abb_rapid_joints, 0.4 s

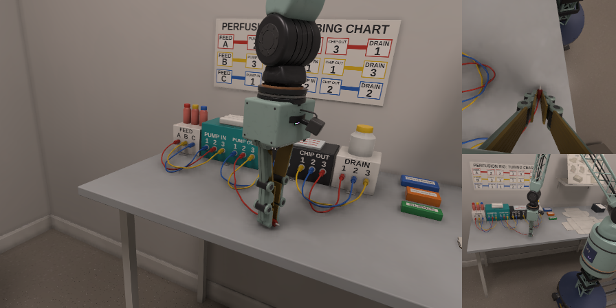R joints 30 42 131 0 8 168, 528 -286 27, 0 0 -100, 30 95 0, 11. Torso joints 164. Base. Camera 358 259 343, 42 -85 -32, -89 -46 6
MoveAbsJ [29.9,41.8,130.6,-0.3,7.5,168.0], vmax, fine, tool0;
g_MoveTo 11.2;
Set_torso [163.6];
Set_base [0.0,0.0,0.0];

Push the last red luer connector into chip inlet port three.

MoveAbsJ [33.9,40.3,125.1,-1.0,14.8,141.3], vmax, fine, tool0;
g_MoveTo 0.0;
